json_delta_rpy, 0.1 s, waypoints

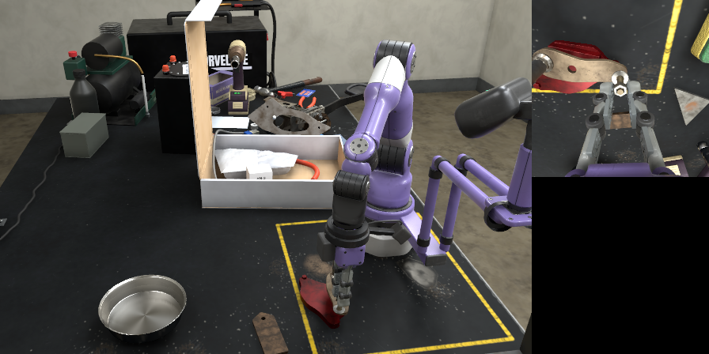R 168 254 80, 0 0 -100, -7 100 0, 14. Camera 385 883 658, -12 -87 -48, -99 14 0

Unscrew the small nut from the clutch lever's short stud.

{"arm": {"position": {"x": -0.4, "y": 0.0, "z": -0.9}, "rotation": {"roll": 0.0, "pitch": 0.2, "yaw": -23.6}, "grip": 0.23}}
